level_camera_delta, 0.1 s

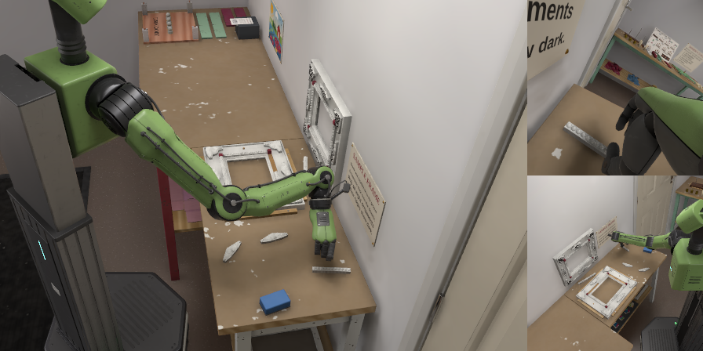R 217 1108 978, 5 99 -9, 4 -9 -99, 11, tips 18 28 107, 17 66 108, 7 43 74, -10 40 66. Base. Camera 1171, 2 64 77, 100 -3 0

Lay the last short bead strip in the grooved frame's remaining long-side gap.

R504511495501506498499t500500500i500500500m500500500r500500499 B500500500
